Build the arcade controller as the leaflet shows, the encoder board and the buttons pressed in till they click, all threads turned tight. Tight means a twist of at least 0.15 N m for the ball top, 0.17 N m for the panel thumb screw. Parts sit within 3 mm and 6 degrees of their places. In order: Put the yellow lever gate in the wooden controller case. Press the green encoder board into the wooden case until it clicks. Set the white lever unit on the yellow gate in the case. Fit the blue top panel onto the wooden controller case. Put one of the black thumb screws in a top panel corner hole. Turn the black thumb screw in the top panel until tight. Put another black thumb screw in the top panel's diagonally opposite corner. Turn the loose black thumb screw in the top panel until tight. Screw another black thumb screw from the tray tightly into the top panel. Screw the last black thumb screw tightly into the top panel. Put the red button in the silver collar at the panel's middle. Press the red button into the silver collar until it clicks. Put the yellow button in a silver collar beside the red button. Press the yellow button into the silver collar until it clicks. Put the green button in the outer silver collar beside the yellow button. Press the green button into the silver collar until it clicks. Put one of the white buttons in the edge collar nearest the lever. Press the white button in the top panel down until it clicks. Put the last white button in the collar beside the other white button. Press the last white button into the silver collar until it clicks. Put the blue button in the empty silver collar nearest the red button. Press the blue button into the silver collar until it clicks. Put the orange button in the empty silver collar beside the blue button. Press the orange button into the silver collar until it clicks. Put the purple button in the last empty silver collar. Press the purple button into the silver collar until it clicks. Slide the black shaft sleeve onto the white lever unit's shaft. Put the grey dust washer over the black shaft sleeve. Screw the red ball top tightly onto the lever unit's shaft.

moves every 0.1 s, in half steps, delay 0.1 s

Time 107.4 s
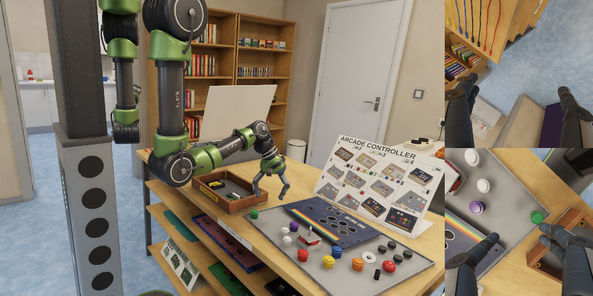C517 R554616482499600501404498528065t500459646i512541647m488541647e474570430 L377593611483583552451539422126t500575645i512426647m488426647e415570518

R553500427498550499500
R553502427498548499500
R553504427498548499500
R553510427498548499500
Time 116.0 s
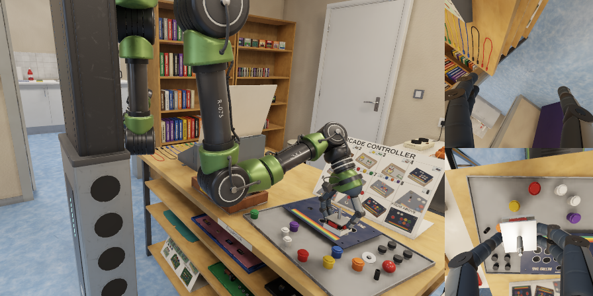C517 R592606431501600499441501581050t500467645i512534646m488534646e509570406 L399593580483583552451539422126t500575645i512426647m488426647e436570486

R413488610502458501500
R413492610502458501500
R413494610502458501500
R412498612502458501500
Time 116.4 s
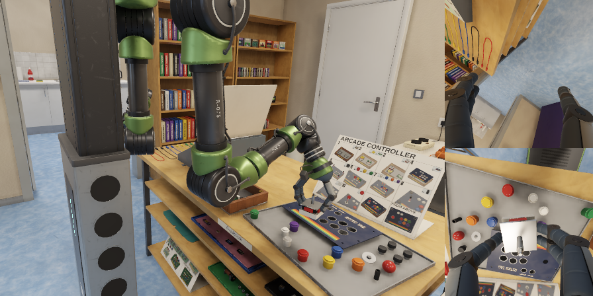C517 R579605449501600499424501565050t500467645i512534646m488534646e503570405 L399593580483583552451539422126t500575645i512426647m488426647e436570486

R412498612502456501500
R412500612502456501500
R412502612502458501500
R414504611501458503500
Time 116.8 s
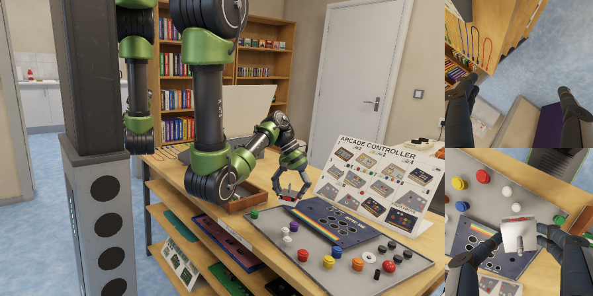C517 R565605468501600499411501545050t500467645i512534646m488534646e502570406 L399593580483583552451539422126t500575645i512426647m488426647e436570486

R414504611501458503500
R414502611501458503500
R412502612502458501500
R412502612503458502500
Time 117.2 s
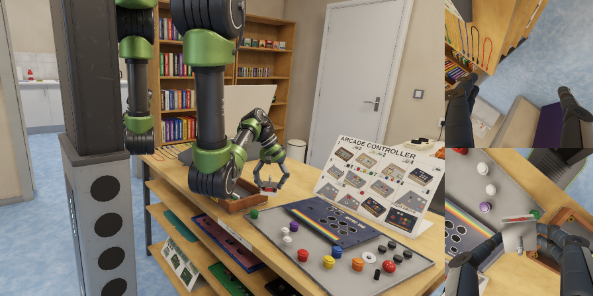C517 R553605483501600499403501526050t500467645i512534646m488534646e503570411 L399593580483583552451539422126t500575645i512426647m488426647e436570486

R413502610502458501500
R414504611502456501500t500515497
R414506611502456501500
R414510611502458501500
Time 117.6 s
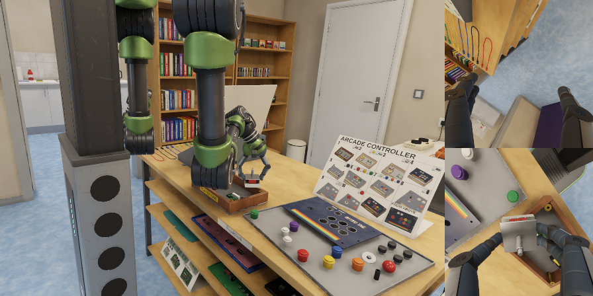C517 R537606504501600499400501499050t500467645i512534646m488534646e503568420 L399593580483583552451539422126t500575645i512426647m488426647e436570486

R414514609502458501500
R415520607502458501500
R415526607502458501500
R417530608502458501500
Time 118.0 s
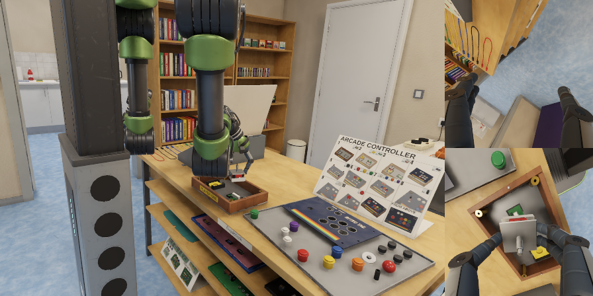C517 R523609522501600499403501476050t500467645i512534646m488534646e501565431 L399593580483583552451539422126t500575645i512426647m488426647e436570486

R418532606502458501500
R420532603502458501500
R424532596502460501500
R438526579503468502500
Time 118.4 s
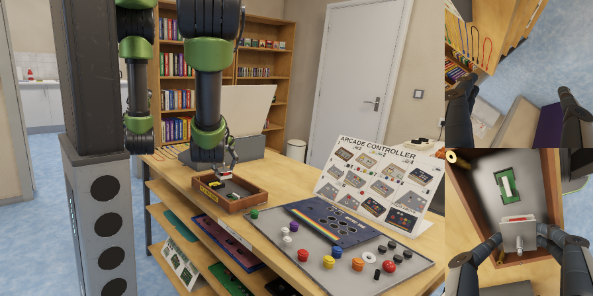C517 R510615540501600499411500454050t500467645i512534646m488534646e498560444 L399593580483583552451539422126t500575645i512426647m488426647e436570486

R453518558503476502500
R474510533
hold
hold
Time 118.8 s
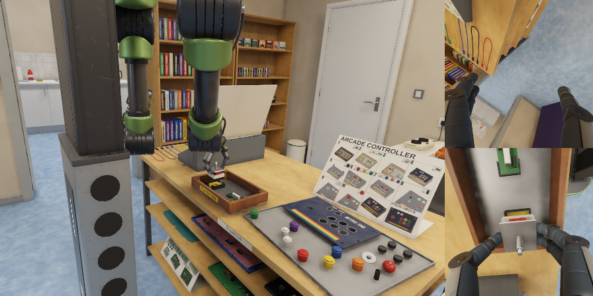C517 R503618549500600500418500443050t500467645i512534646m488534646e495555453 L399593580483583552451539422126t500575645i512426647m488426647e436570486

hold
hold
hold
hold
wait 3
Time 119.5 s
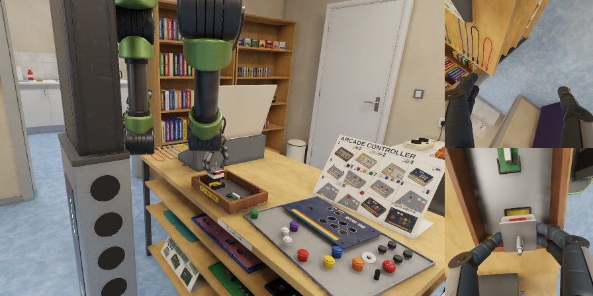C517 R502619550500600500418500443050t500467645i512534646m488534646e495554453 L399593580483583552451539422126t500575645i512426647m488426647e436570486

hold
hold
hold
R500496496
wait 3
R499498497
hold
hold
R499506494507500497500
R500514493515500495500
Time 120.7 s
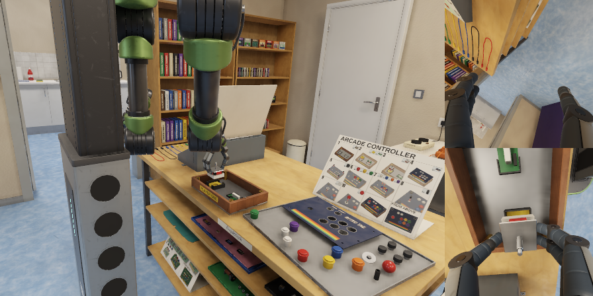C517 R503619549500600500418500443050t500467645i512534646m488534646e495555453 L399593580483583552451539422126t500575645i512426647m488426647e436570486

R500526488519500496500
R500532488519500496500
R499532490514502497500
R499526494
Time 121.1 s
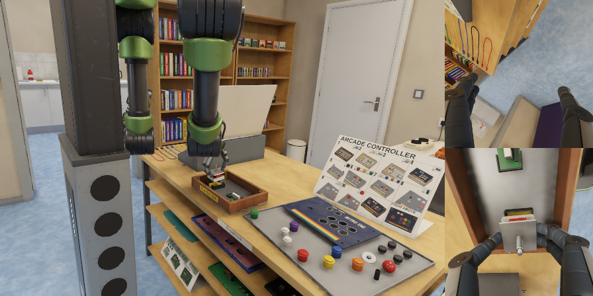C517 R503622549502600509418506443050t500467645i512534646m488534646e495558448 L399593580483583552451539422126t500575645i512426647m488426647e436570486

R499516497
R500506496
R500500493
R498498492
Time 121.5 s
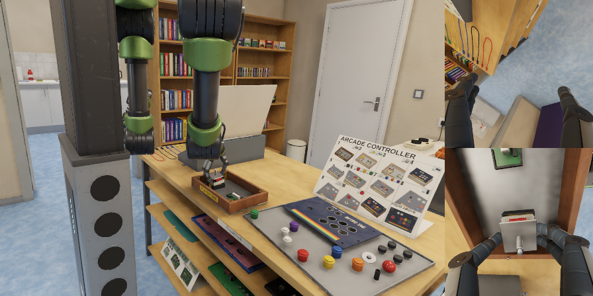C517 R503626548503599512418509444050t500467645i512534646m488534646e494558447 L399593580483583552451539422126t500575645i512426647m488426647e436570486

R499500494492498502500
R499504502482498503500
R501508506476498504500
R500508507479500503500
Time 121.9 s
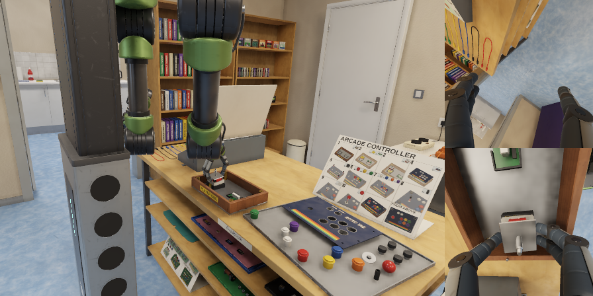C517 R503626548502600508418507443050t500466645i512533646m488533646e494558448 L399593580483583552451539422126t500575645i512426647m488426647e436570486

R501508503485500502500
R499508502
R500508500
R500508500
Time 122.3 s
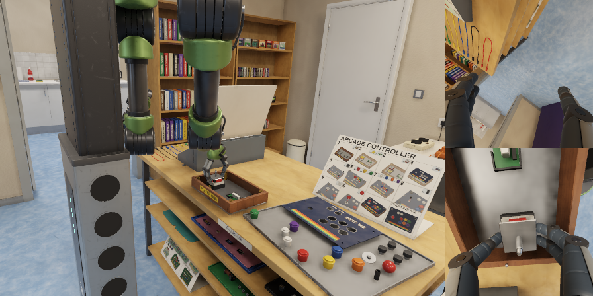C517 R503628549501600498418500442050t500466645i512533646m488533646e494553455 L399593580483583552451539422126t500575645i512426647m488426647e436570486

R499506497
hold
R499500497
hold
